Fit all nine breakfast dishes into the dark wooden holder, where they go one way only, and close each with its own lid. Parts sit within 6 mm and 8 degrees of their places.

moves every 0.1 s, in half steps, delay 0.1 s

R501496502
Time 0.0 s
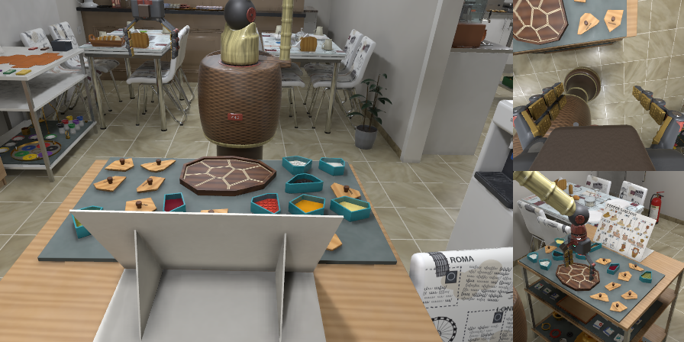C529 R413568564500600499400500507132e466437631

B503499500
B509498500
B518496500
R501500497 B527494500
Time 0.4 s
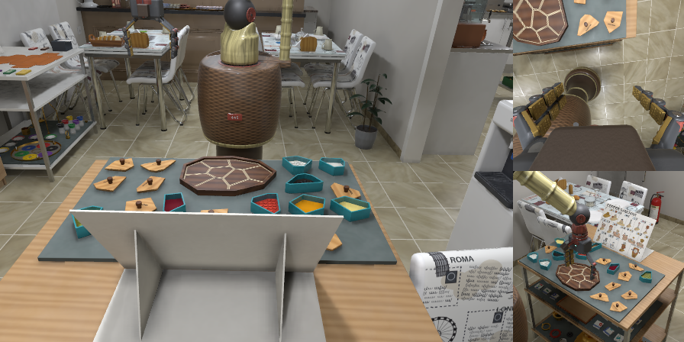C529 R412567563500600499400500507132e465437629

B534492500
B537491500
B539490500
B538491500
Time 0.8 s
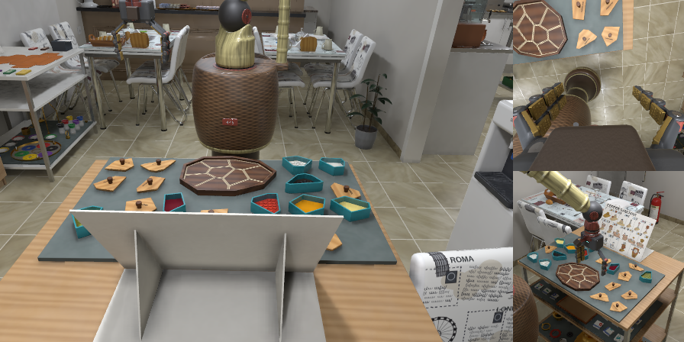C529 R408568547500600500400500507132e461437616

B534492500
B527494500
B520495501
B511497500
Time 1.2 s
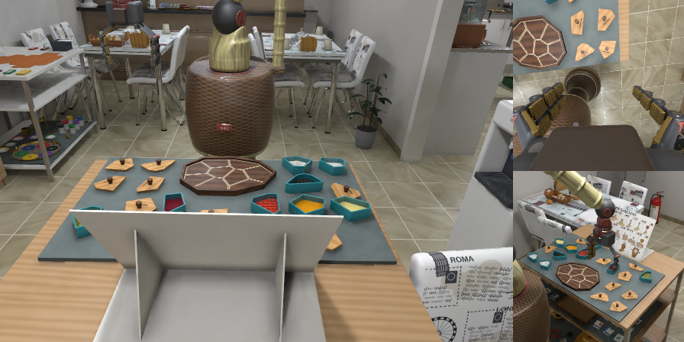C529 R404568535500600500400500507132e457437602

hold
hold
hold
hold
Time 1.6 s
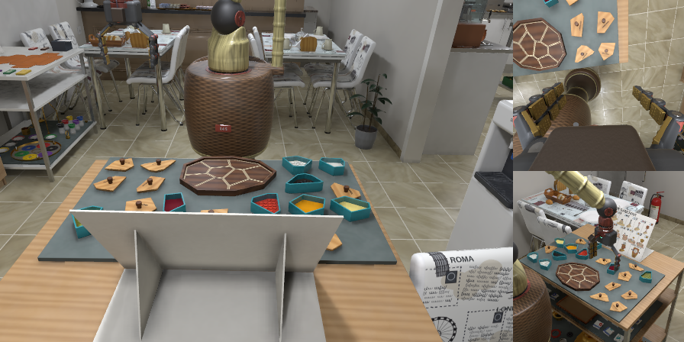C529 R403567534500600499400500507132e457436600

hold
hold
hold
hold
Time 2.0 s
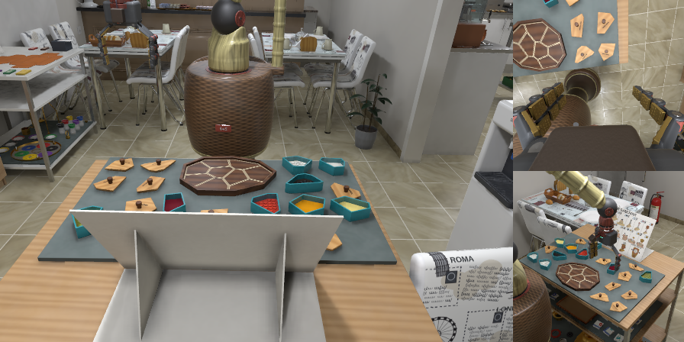C529 R403568533500600500400500507132e456437599

R502496499500500500460
R502498490500500500460
R501498473500500500460
R499498459
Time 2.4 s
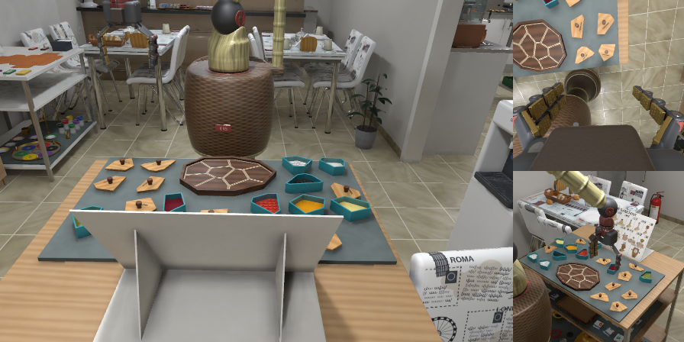C529 R403568532500600500400500507132e456437599

R499496439500500500460
R498498424500500500460
R499498406498498501460
R498498398498498501460
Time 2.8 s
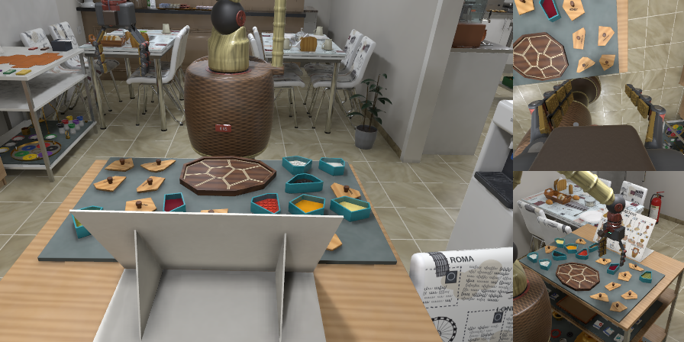C529 R403568517500600500400500507104e452439590

R497496392498500501460
R498498389498500501460
R498504389497500499460
R499514391497498499460
